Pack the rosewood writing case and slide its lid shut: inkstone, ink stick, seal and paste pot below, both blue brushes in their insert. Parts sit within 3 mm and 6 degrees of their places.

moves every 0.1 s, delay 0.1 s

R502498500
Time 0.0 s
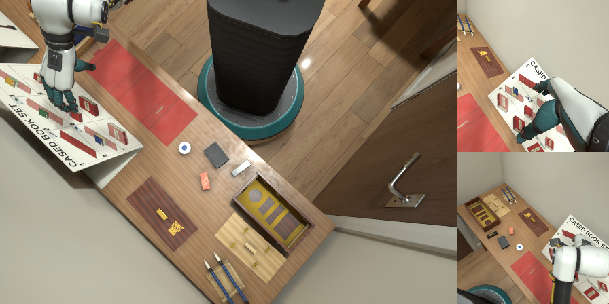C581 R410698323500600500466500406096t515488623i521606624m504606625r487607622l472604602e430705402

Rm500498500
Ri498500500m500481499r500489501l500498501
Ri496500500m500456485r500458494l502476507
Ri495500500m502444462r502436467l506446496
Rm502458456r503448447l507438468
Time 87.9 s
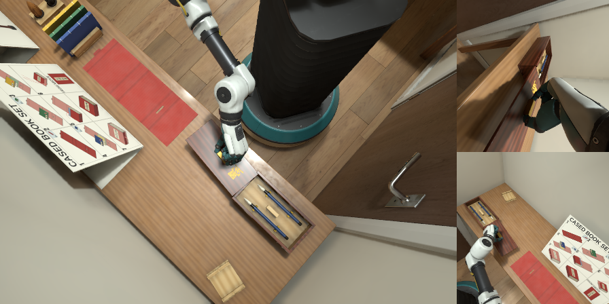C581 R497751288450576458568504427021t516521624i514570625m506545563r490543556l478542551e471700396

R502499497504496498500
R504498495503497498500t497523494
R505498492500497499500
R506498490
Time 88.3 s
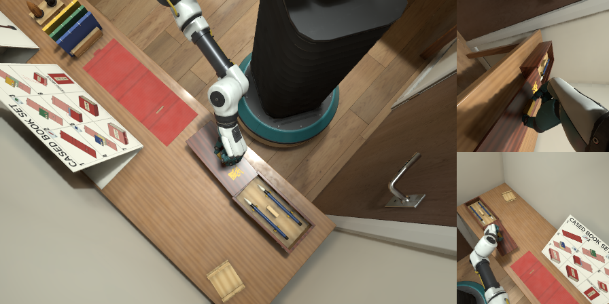C581 R497751287455579459573505432021t518521624i514570625m506545563r490543556l478542551e467695392

R505498493499498499500
R503498497
hold
hold
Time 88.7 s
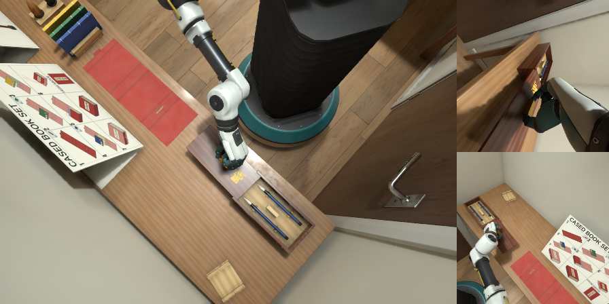C581 R498751285457579457574504433021t516521624i514570625m506545563r490543556l478542551e468697391

R506498494499500500500
R511498487
R518498480499500500500
R524498476
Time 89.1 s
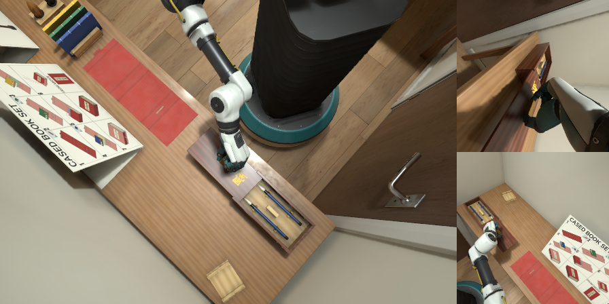C581 R500751282457579456574503433021t515521624i514570625m506545563r490543556l478542551e473702391

R530498472
R534498469
R537498466
R537498465
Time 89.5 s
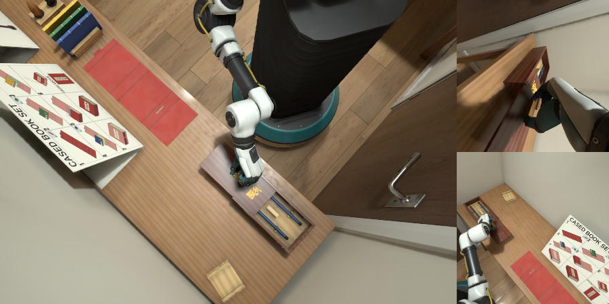C581 R512751271457579456574502433021t514521624i514570625m506545563r490543556l478542551e495719383

R536498466
R534498468
R529498473
R525497478
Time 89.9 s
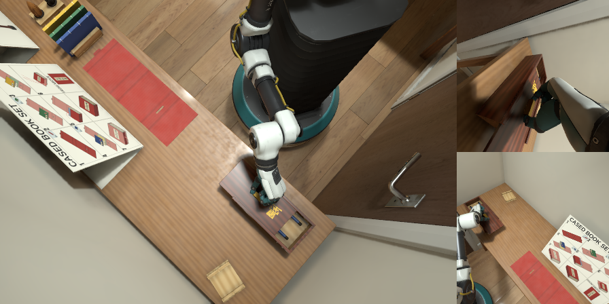C581 R527751256457579456574503433021t515521624i514570625m506545563r490543556l478542551e519725369

R519497484
R514497488
R509498492
R506498495
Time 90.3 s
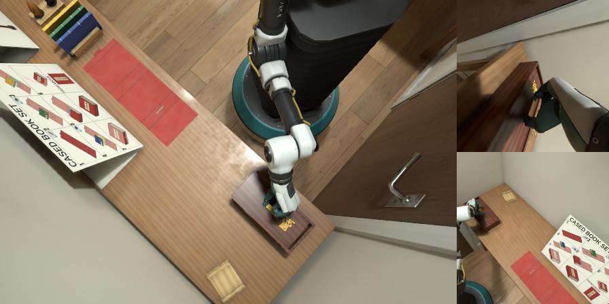C581 R535751249457579456574503433021t515521624i514570625m506545563r490543556l478542551e529725362

hold
hold
hold
Rt499513498i502489498
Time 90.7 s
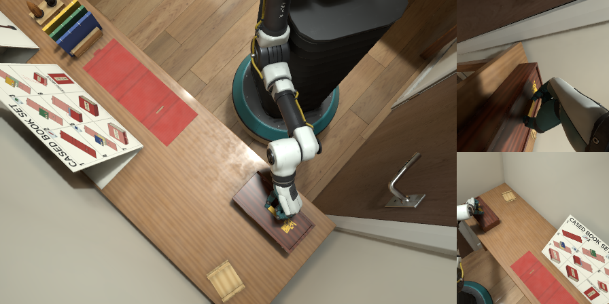C581 R536751247457579456574503433022t515520625i514569625m506545563r490543556l478542551e531724360

R502499500t500501500i500500501
R501498500t500498500i500502500
R500497501t500497500i500505500
R500495501t500492499i500512499m500499503r500499502l500499501
R500492501t499489499i500513500m500499506r501497503l501497503
R500484501t500493499r500498506l501498505
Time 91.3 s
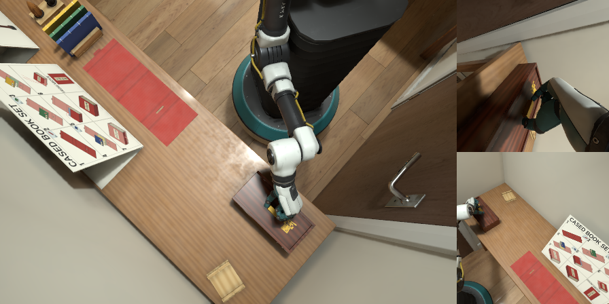C581 R536750247457579456574502433029t515515625i514575625m506544563r490543556l478541551e530724360

R500475502t500498500m500500506r500499504
R501465502m500500506l500500502
R501459502r500501504l500500502
R501458508
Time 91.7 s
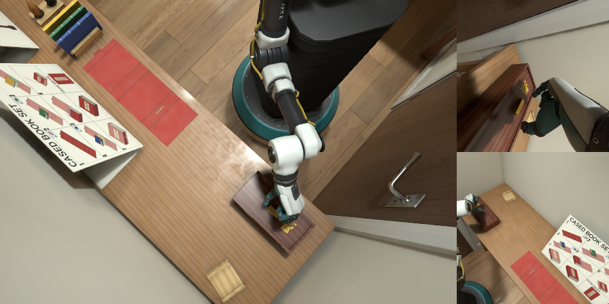C581 R536741248457579455574502433040t515509624i514584625m506544571r490540561l479539556e530724358

R501460516
R500468526m500500501r500500502l500500502
R500475532r500499501
R501483532
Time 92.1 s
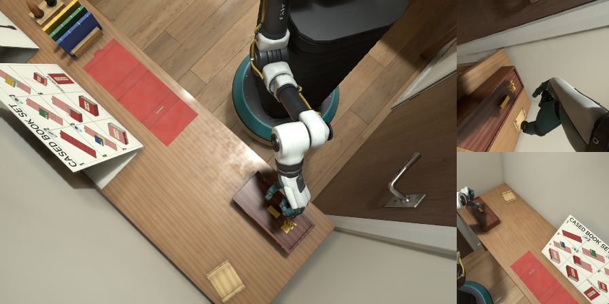C581 R536727252457579455574502433040t515509624i514584625m506544574r490541565l478539557e530723357

R501490526l501500501
R501496515
R500498505
hold
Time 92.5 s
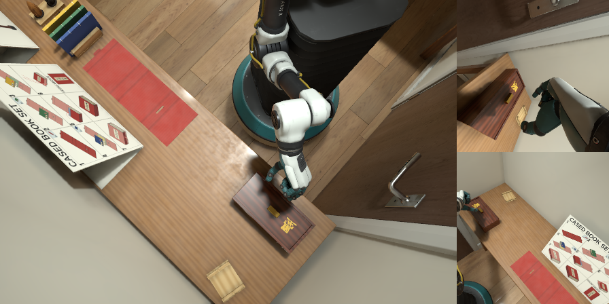C581 R536721264457579455574502433040t515509624i514584625m506544574r490540566l479539559e530725364

R501499500
hold
hold
hold
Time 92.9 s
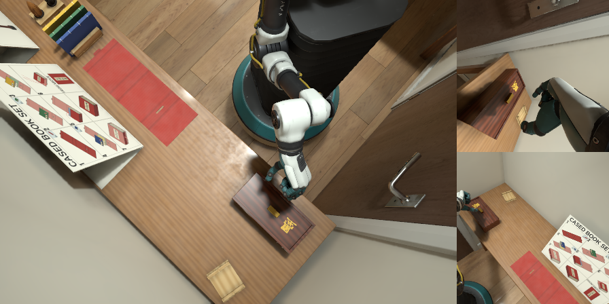C581 R536721264457579456574503433040t515509624i514584625m506544574r490540566l479539559e530725363

hold
hold
hold
hold
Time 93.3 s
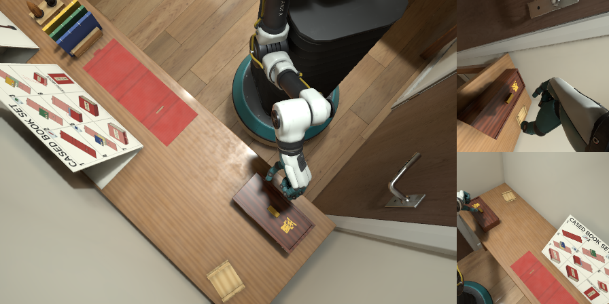C581 R536721264457579456574503433040t515509624i514584625m506544574r490540566l479539559e530725363

hold
hold
hold
hold
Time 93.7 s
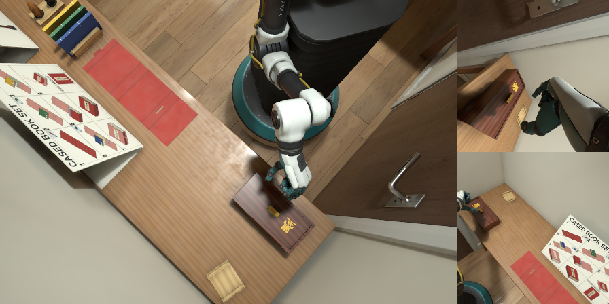C581 R536721264457579456574503433040t515509624i514584625m506544574r490540566l479539559e530725363

done
